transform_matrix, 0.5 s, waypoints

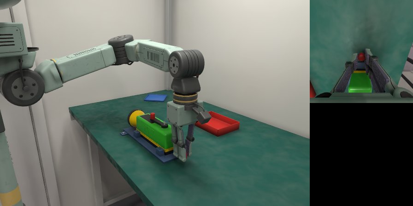R 460 -432 44, 0 -1 -100, -95 30 0, 18. Base. Camera -29 -739 376, 73 61 -31, 64 -77 -2
matrix: -0.305 -0.952 0.002 0.460 -0.952 0.305 -0.006 -0.432 0.005 -0.004 -1.000 0.044; gripper: 0.018
base: 0.000 0.000 0.000

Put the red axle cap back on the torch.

matrix: -0.305 -0.952 0.001 0.483 -0.952 0.305 -0.003 -0.366 0.003 -0.002 -1.000 0.126; gripper: 0.009
